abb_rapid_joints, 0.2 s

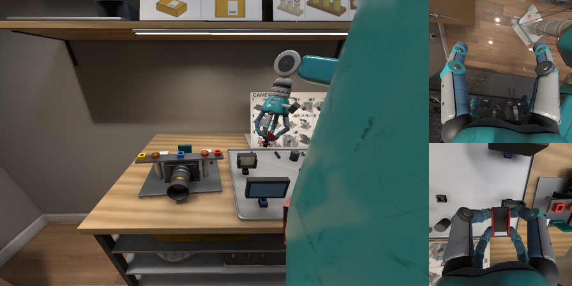R joints -27 61 28 113 77 -96 5, 233 -548 177, 5 17 -98, 100 -7 3, 37, tips 0 -25 121, 25 0 121, 0 25 121, -25 0 121. L joints 157 90 -122 91 -53 116 -63, 323 424 627, 0 0 -100, 0 -100 0, 126, tips 0 73 123, 73 0 123, 0 -73 123, -73 0 123. Torso joints 663. Base. Head -55 28. Camera 127 -75 386, 51 -72 -47, -82 -57 0
T_ROB_R: MoveAbsJ [-26.5,60.7,27.9,112.5,77.1,-96.4,4.9], vmax, fine, tool0;
T_ROB_R: g_MoveTo 36.9;
T_ROB_R: Set_thumb [0.0,-24.8,120.8];
T_ROB_R: Set_index [25.2,0.0,121.4];
T_ROB_R: Set_middle [0.0,25.5,121.4];
T_ROB_R: Set_ring [-24.6,0.0,120.9];
T_ROB_L: MoveAbsJ [156.7,89.9,-121.8,90.8,-52.5,115.5,-62.8], vmax, fine, tool0;
T_ROB_L: g_MoveTo 126.1;
T_ROB_L: Set_thumb [0.0,72.7,123.1];
T_ROB_L: Set_index [72.8,0.0,123.1];
T_ROB_L: Set_middle [0.0,-72.8,123.1];
T_ROB_L: Set_ring [-72.8,0.0,123.1];
Set_torso [663.2];
Set_base [0.0,0.0,0.0];
Set_head [-55.0,28.1];

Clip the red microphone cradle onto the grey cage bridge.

T_ROB_R: MoveAbsJ [-14.2,63.8,17.1,114.8,75.4,-98.2,16.5], vmax, fine, tool0;
T_ROB_R: g_MoveTo 22.0;
T_ROB_R: Set_thumb [0.0,-0.6,107.4];
T_ROB_R: Set_index [-11.1,0.0,97.6];
T_ROB_R: Set_middle [0.0,-10.6,97.6];
T_ROB_R: Set_ring [11.3,0.0,96.9];
T_ROB_L: MoveAbsJ [156.7,89.9,-121.7,90.6,-52.5,115.6,-62.9], vmax, fine, tool0;
Set_base [0.2,-0.1,0.0];
